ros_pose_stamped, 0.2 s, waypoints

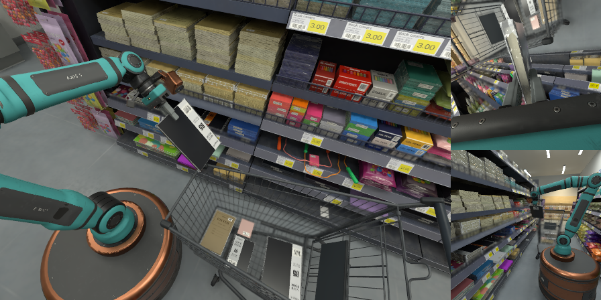R 426 -143 964, 6 -68 -73, 0 73 -68, 14. Base. Camera -10 -597 1497, 57 29 -76, 50 -87 4
pose: {position: {x: 0.4263, y: -0.1431, z: 0.9637}, orientation: {x: -0.013, y: 0.931, z: -0.364, w: 0.030}}
gripper: {position: 0.0143}
base: {forward: 0.0000, left: 0.0000, turn_left: 0.000}

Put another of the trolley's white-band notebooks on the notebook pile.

pose: {position: {x: 0.4438, y: -0.0756, z: 0.9524}, orientation: {x: -0.085, y: 0.914, z: -0.391, w: 0.064}}
gripper: {position: 0.0004}
base: {forward: 0.0001, left: 0.0000, turn_left: 0.000}
